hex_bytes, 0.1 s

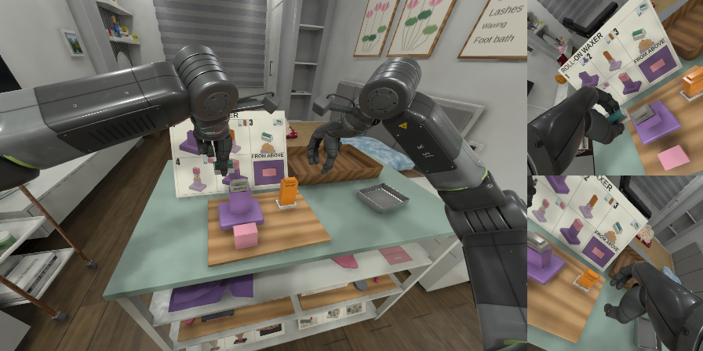R 158 224 404, 0 100 0, -25 0 97, 37, tips 15 21 124, 24 72 125, 6 73 125, -10 40 66, -21 39 59. L -89 228 374, 0 100 0, 25 0 -97, 18, tips 16 -31 124, 24 -64 125, 7 -64 125, -10 -40 59, -21 -39 54. Camera 428, 3 55 83, 100 -5 0

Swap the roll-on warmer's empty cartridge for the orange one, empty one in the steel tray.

92483D80A8008008009C28008008008008008008008008008008008008008008006EF8317FC800800800F797F380F80C7FC7F18017FF7E880C800800800800800800
